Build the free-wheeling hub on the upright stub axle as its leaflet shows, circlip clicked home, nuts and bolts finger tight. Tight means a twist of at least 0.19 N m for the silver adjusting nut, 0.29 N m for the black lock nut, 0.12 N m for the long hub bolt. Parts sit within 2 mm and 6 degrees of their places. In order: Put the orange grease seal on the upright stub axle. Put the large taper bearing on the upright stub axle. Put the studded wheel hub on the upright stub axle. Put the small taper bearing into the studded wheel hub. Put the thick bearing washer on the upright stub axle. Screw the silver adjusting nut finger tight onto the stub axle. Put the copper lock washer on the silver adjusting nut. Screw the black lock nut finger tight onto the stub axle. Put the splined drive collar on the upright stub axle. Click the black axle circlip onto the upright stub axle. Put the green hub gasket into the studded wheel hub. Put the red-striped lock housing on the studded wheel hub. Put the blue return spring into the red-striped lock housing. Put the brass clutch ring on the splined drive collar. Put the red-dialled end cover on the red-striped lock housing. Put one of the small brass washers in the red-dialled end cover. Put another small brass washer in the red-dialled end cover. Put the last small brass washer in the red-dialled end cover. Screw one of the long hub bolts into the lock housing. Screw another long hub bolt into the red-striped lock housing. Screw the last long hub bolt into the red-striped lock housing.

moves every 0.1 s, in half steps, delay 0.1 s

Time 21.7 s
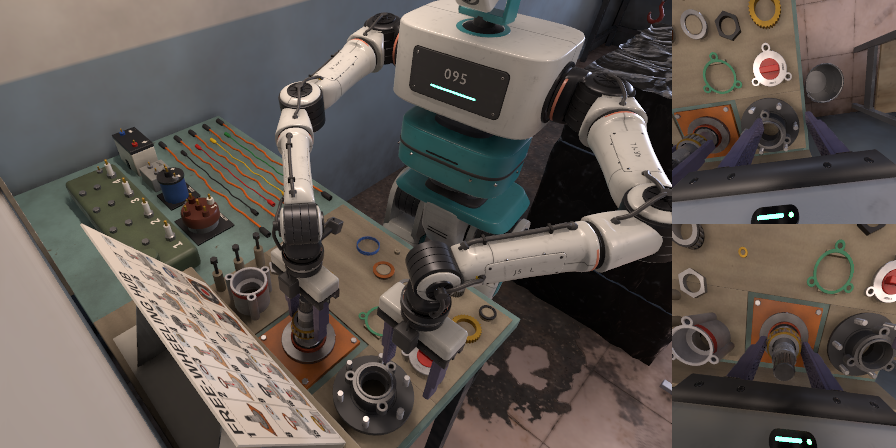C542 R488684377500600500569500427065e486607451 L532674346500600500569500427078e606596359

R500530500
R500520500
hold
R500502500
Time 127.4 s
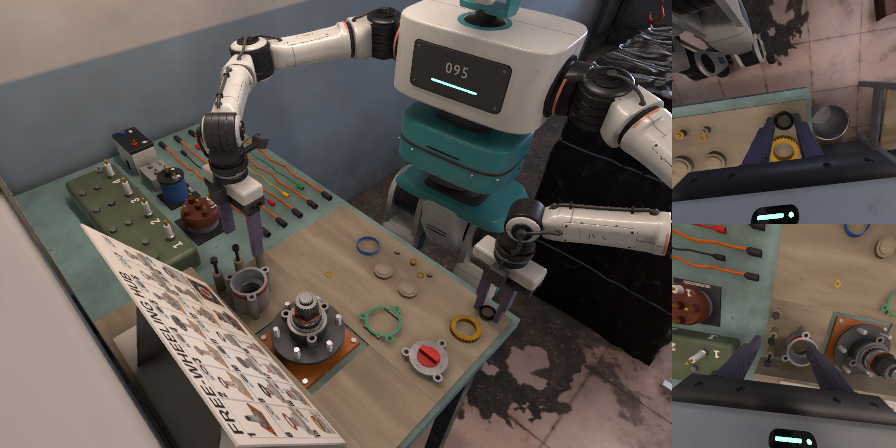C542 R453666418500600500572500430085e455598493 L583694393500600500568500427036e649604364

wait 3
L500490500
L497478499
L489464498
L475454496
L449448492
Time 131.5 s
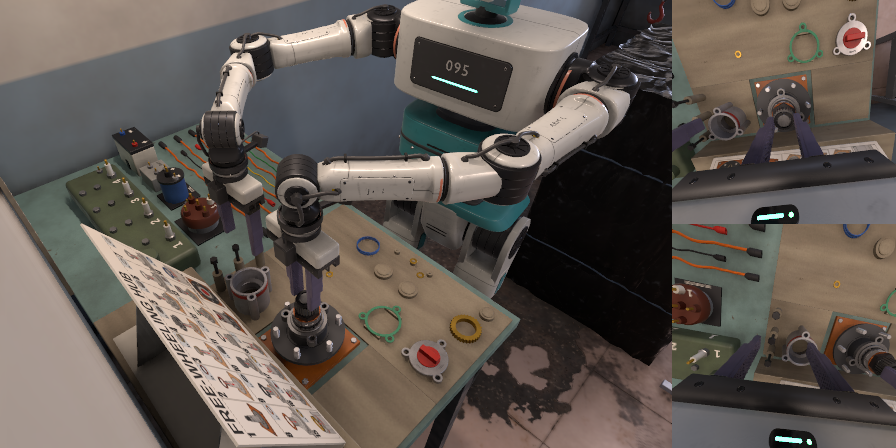C542 R453665418500600500572500430085e455597493 L488662377500600500568500427036e562593384

L499506498
hold
hold
L500500500
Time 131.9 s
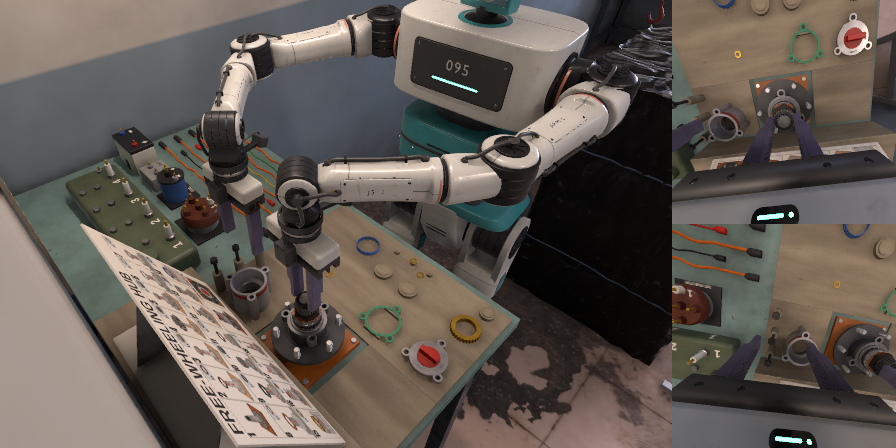C542 R453665418500600500572500430085e455597493 L488662377500600500568500427036e562593384

hold
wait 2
L500500500500500500515
L500500500500500500510
hold
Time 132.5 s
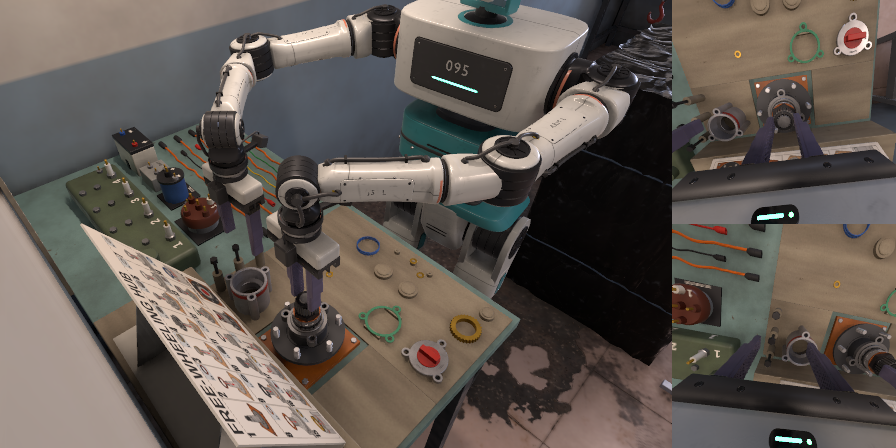C542 R453665418500600500572500430085e455597493 L488662377500600500568500427036e563593383

hold
L499492498
L499474498
L511464502
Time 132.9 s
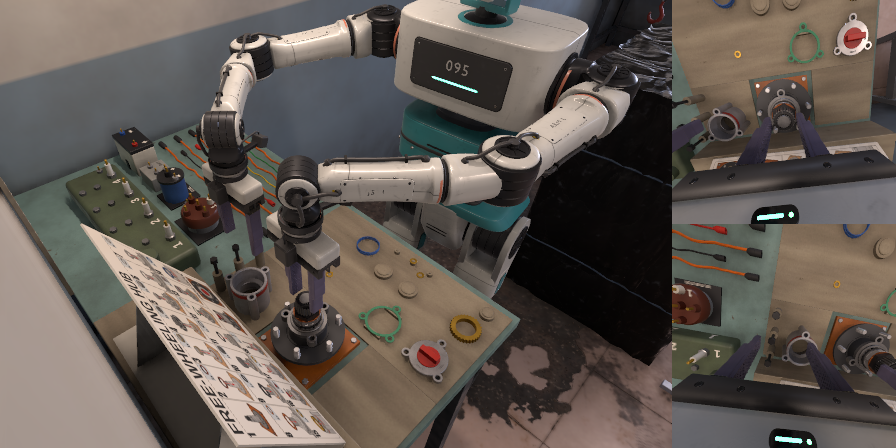C542 R453665418500600500572500430085e455597493 L488661377500600500569500427046e563592383

L544464512
L575476521500498500539
L592496523
L598520526e582510443
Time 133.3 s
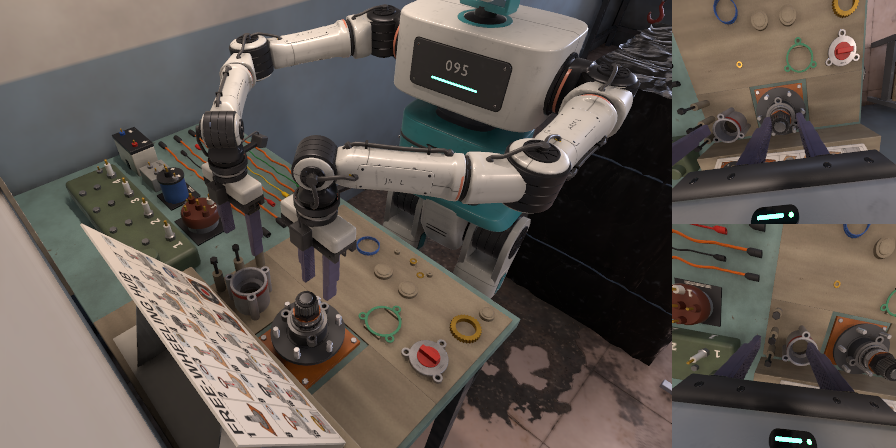C542 R453665418500600500572500430085e455597493 L499654380499600499569500428046e576591371

L594540527e576516455
L585556526
L575572523
L561582519
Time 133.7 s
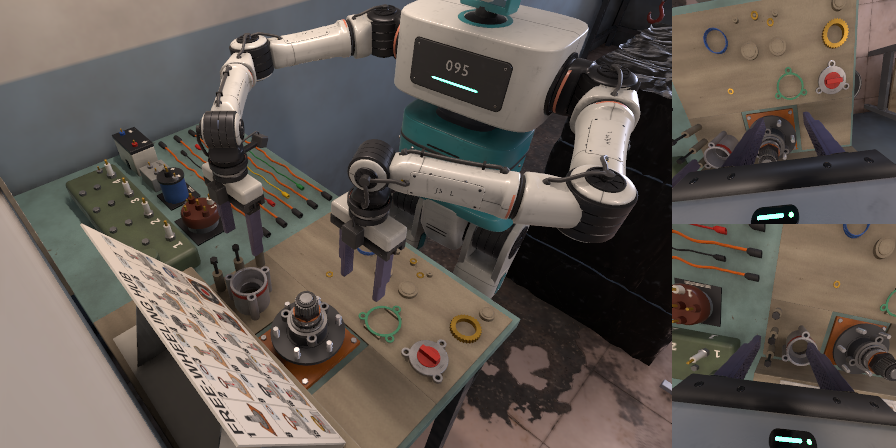C542 R453665418500600500572500430085e455597493 L518664386499600499569500428085e592597363

L545586514
L530584509
L516572505
L508554504
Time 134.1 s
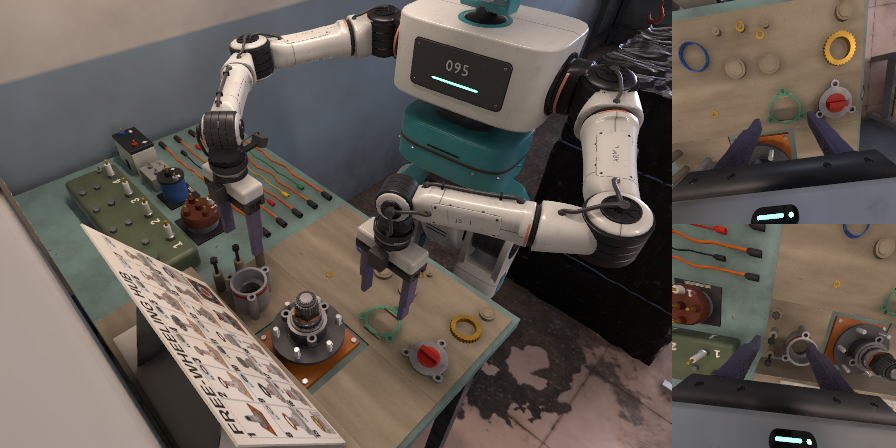C542 R453665418500600500572500430085e455597493 L527682388500600500569500428085e597606363

L503534501e499510503
L500518500500502500500
L500506500
hold
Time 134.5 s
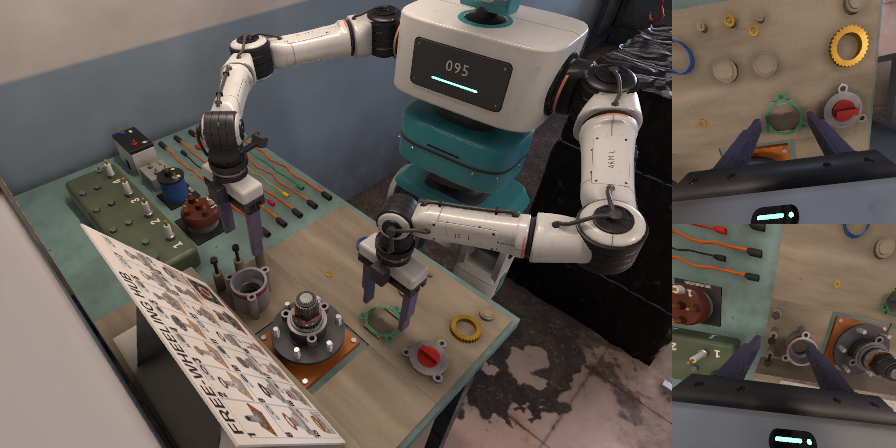C542 R453665418500600500572500430085e455598493 L527688389500600500568500427085e597608363

hold
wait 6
L500504500
L500506500
hold
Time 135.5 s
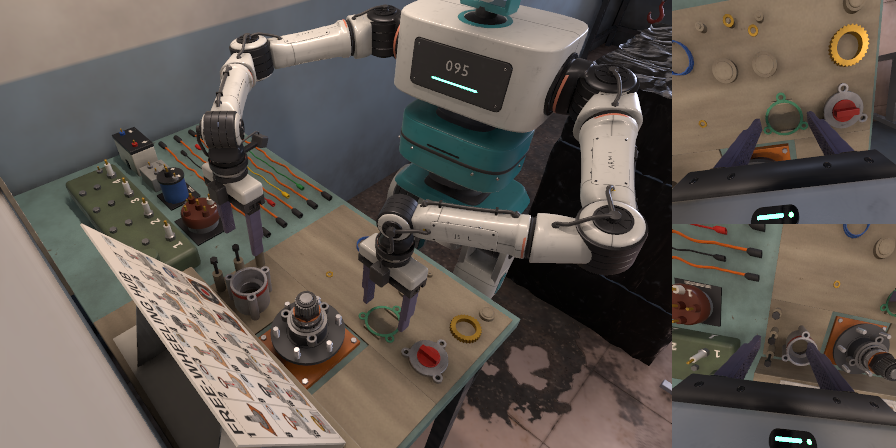C542 R453665418500600500572500430085e455598493 L527689389500600500568500427085e597608363

hold
hold
L500514500
L500528500
L500528500
